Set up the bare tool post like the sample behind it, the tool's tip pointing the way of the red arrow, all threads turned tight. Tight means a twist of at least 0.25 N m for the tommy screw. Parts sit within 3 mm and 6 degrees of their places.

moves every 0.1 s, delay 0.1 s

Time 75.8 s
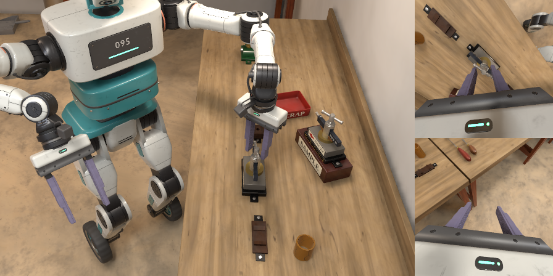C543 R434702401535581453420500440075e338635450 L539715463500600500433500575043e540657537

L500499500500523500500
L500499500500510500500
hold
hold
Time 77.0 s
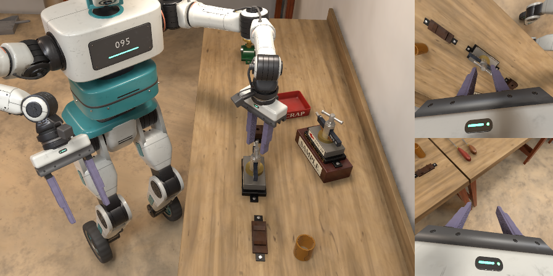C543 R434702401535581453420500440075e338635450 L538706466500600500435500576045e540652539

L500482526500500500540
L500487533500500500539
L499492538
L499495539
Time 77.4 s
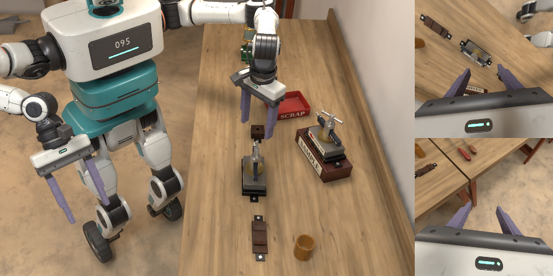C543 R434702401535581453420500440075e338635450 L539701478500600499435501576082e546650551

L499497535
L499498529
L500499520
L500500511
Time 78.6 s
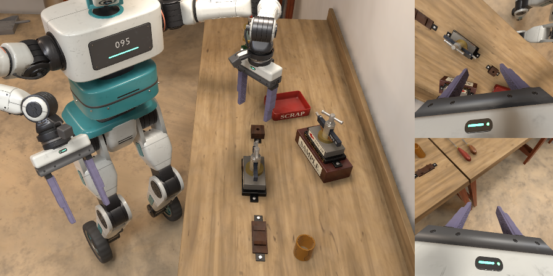C543 R434702401535581453420500440075e338635450 L539700492500600500435500576095e550651564

hold
hold
hold
hold
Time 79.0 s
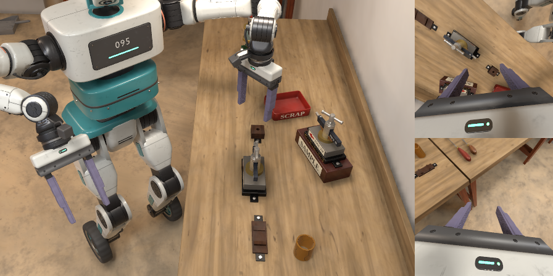C543 R434702401535581453420500440075e338635450 L539700492500600500435500576095e550651564

done
